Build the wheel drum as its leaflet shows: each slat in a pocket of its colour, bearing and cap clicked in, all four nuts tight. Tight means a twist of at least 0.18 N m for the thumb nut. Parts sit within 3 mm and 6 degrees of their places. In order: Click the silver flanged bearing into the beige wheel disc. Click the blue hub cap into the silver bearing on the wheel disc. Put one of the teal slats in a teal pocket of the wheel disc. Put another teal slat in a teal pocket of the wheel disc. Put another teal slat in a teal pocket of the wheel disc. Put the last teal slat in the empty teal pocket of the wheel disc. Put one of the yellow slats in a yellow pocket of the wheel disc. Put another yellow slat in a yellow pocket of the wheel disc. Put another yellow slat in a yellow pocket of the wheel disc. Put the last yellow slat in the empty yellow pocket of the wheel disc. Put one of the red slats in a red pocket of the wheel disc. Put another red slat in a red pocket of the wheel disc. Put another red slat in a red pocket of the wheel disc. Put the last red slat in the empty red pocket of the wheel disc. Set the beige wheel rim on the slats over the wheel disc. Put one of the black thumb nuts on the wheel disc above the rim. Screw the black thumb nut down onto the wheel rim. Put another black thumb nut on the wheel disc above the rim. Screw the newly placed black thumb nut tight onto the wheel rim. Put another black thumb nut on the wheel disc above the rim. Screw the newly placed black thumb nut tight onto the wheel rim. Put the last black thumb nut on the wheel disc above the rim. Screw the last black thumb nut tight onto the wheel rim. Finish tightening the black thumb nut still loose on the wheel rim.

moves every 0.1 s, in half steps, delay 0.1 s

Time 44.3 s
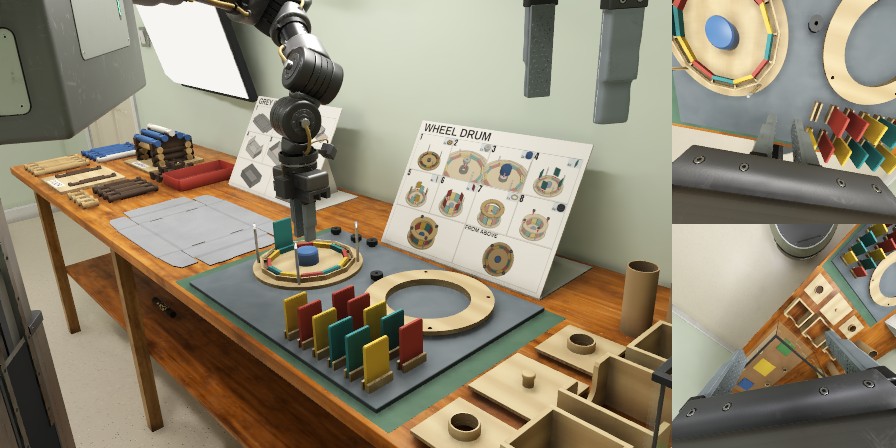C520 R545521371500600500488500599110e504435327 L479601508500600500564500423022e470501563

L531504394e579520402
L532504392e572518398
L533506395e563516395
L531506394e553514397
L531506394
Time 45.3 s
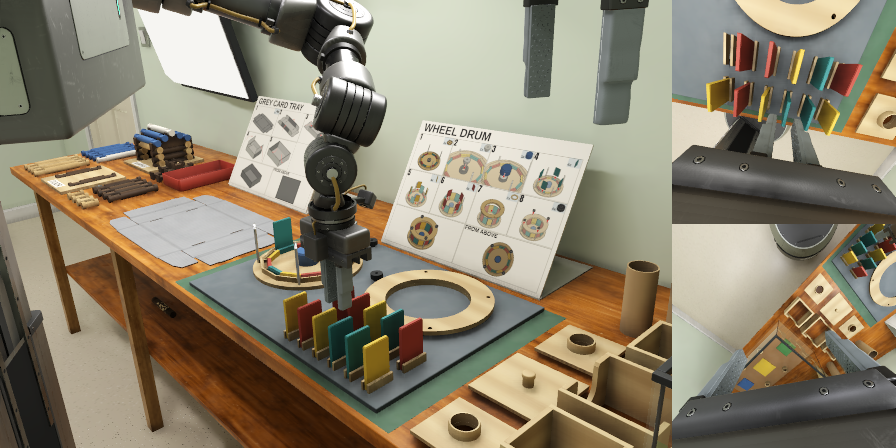C520 R545521371500600500488500599110e504435327 L494609457499600501564501423022e498512513

L500510500498498499500
hold
L499498502
L500502500
L502516501
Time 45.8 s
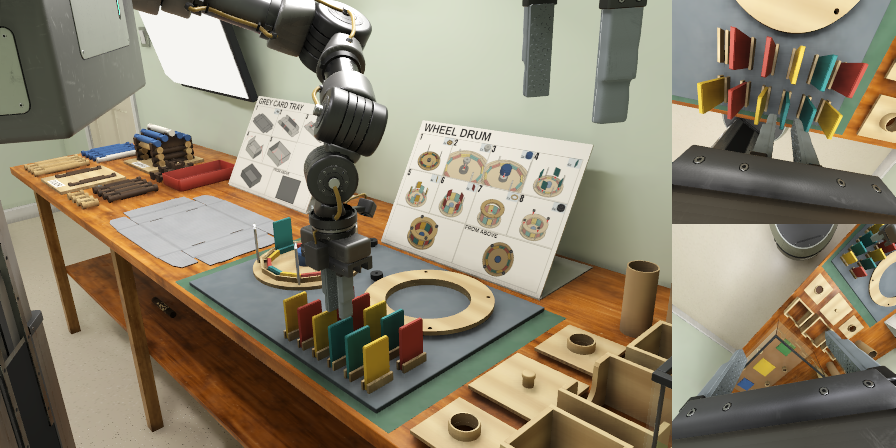C520 R545521371500600500488500599110e504435327 L494611457500600500565500424022e497515512

L501532503500502500500
L499540502
L500540500
L500526500
L500512500500500500478
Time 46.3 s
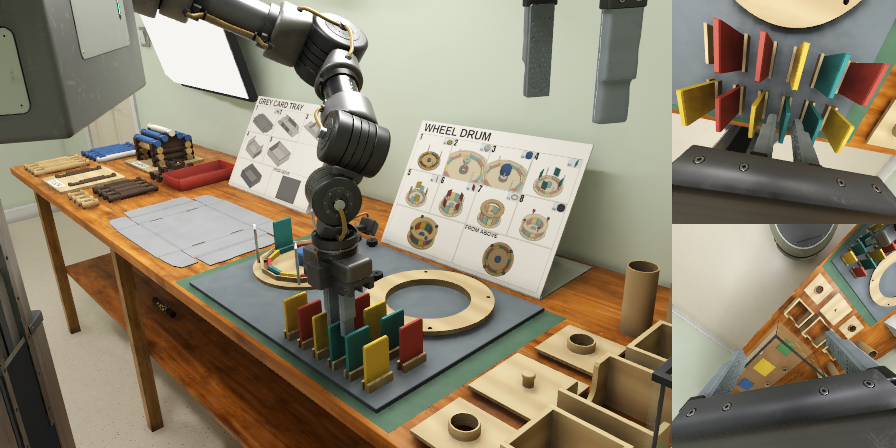C520 R545521371500600500488500599110e504435327 L494619457499600500564500423022e495520511

hold
hold
hold
hold
hold
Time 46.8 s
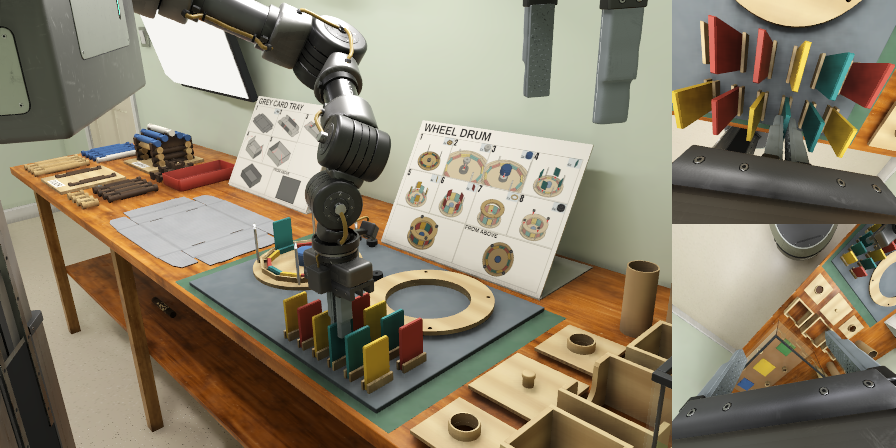C520 R545521371500600500488500599110e504435327 L494620457499600500564500423005e495521511

L500496500
L500478500
L500454500e516466504
L500424500
L500402504500498500500
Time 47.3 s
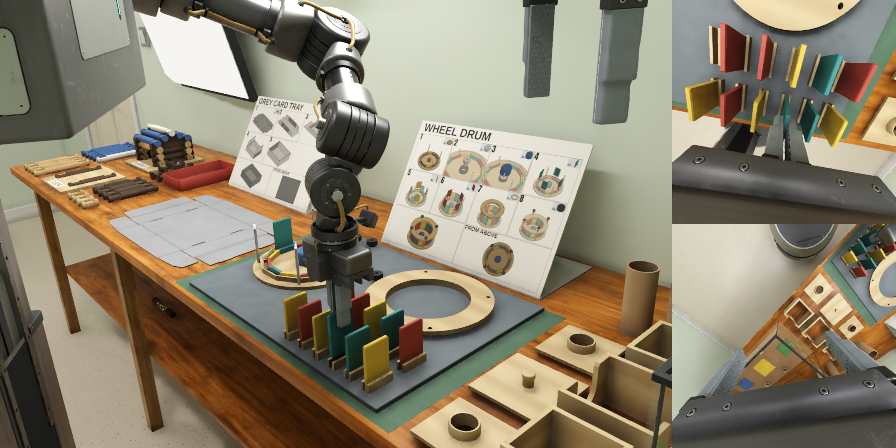C520 R545521371500600500488500599110e504435327 L494614457500600500564500423005e496517511

L501394519500492500500e527408517
L498404540502484501500e520404534
L498440574502470501500e495440571
L497476604499458502500e469474606
L496498619499452502500
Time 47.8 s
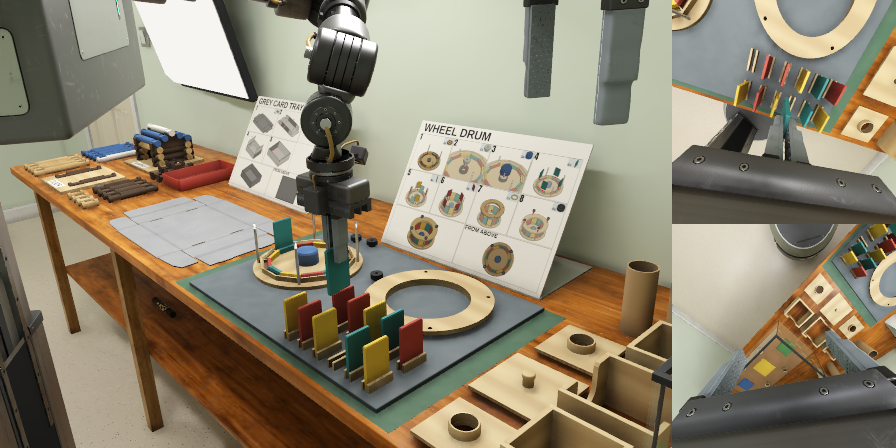C520 R545521370500600500488500599110e504435327 L494592468500600500575500434005e500498520

L497502622500452500500
L496502619500452500500
L497502617502452501500
L498502615502452501500e427484594
L499502614500452500500e419490588
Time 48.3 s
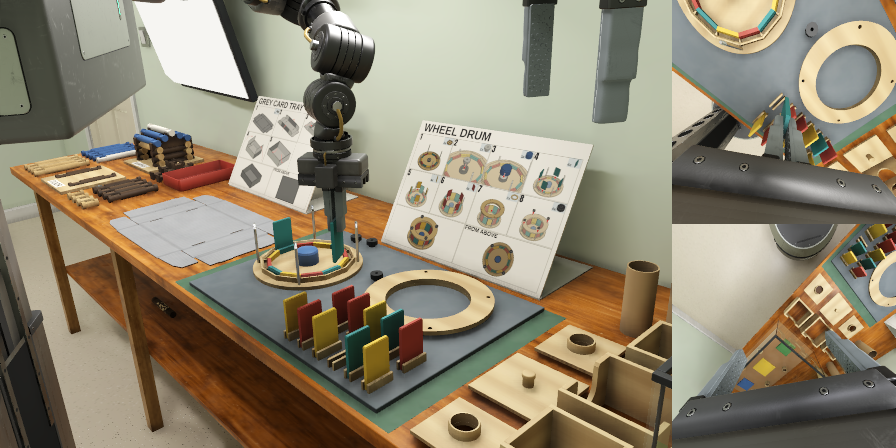C520 R545521371500600500488500599110e504435327 L494592500499600500596500473005e485496550

L497500617501452498500
L496502619501452498500
L497502617500452500500
L498502615500452500500
L500500616503452499500
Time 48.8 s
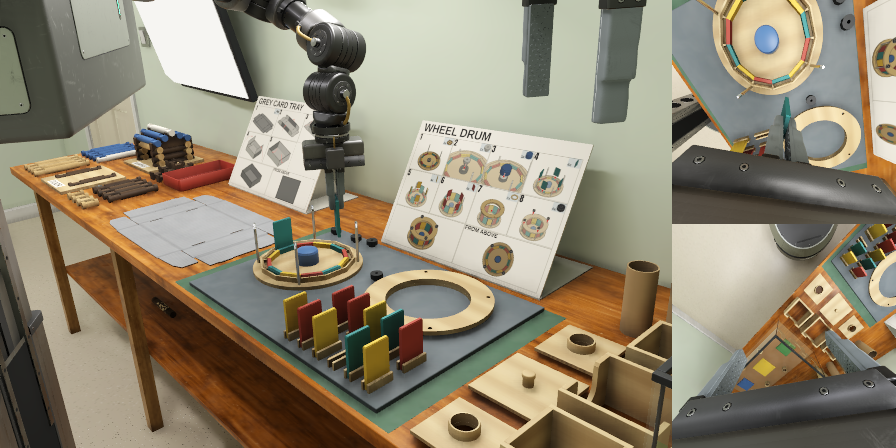C520 R545521371500600500488500599110e504435327 L493593531500600499599500517005e463493571

L498500615502452501500
L497500613500454500500e446486527
L498502611501454498500e453486522
L499502589501464498500
L498500561500476500500
